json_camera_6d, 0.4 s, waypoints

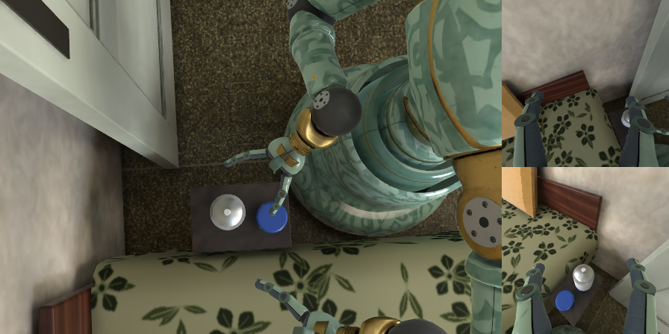R 1 29 746, -67 60 44, -68 -74 -1, 83, tips 0 -50 96, 0 49 97. L 3 177 536, -87 2 49, 20 -90 39, 83, tips 0 50 96, 0 -49 97. Camera 1478, 1 -10 -100
{"right": {"position": [0.001, 0.029, 0.746], "rotation": [-0.318, 0.308, -0.897, -0.676, -0.737, -0.013], "gripper": 0.083, "thumb": [0.000, -0.050, 0.096], "index": [0.000, 0.049, 0.097]}, "left": {"position": [0.003, 0.177, 0.536], "rotation": [-0.444, -0.442, -0.779, 0.203, -0.897, 0.394], "gripper": 0.083, "thumb": [0.000, 0.050, 0.096], "index": [0.000, -0.049, 0.097]}}

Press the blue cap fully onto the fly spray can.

{"right": {"position": [0.036, 0.061, 0.831], "rotation": [-0.492, 0.316, -0.811, -0.583, -0.811, 0.038], "gripper": 0.083, "thumb": [0.000, -0.049, 0.096], "index": [0.000, 0.049, 0.097]}, "left": {"position": [0.003, 0.177, 0.536], "rotation": [-0.443, -0.443, -0.779, 0.203, -0.896, 0.395], "gripper": 0.083, "thumb": [0.000, 0.050, 0.096], "index": [0.000, -0.049, 0.097]}}
